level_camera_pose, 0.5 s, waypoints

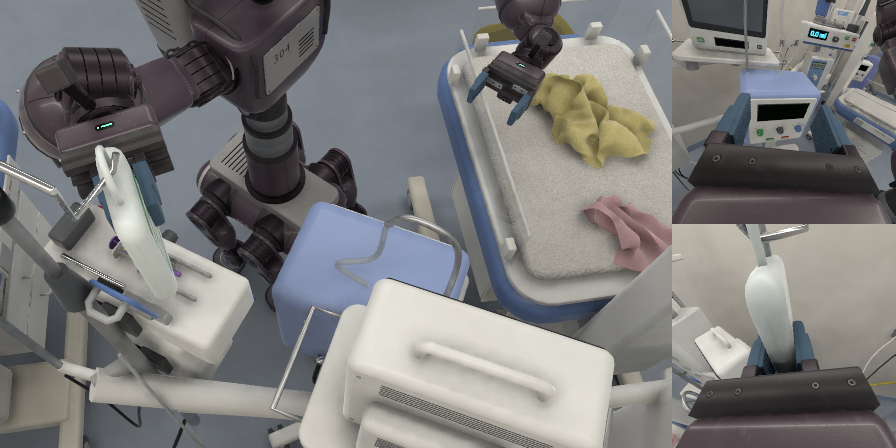R -184 510 290, 39 -1 -92, -92 0 -39, 24. L 300 893 740, -60 0 -80, -80 0 60, 75. Camera 1507, 1 88 48, 100 -1 0
R454627322539499408408500461024 L575723435440500420420500560075

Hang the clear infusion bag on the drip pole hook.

R452630318539499408408500461000
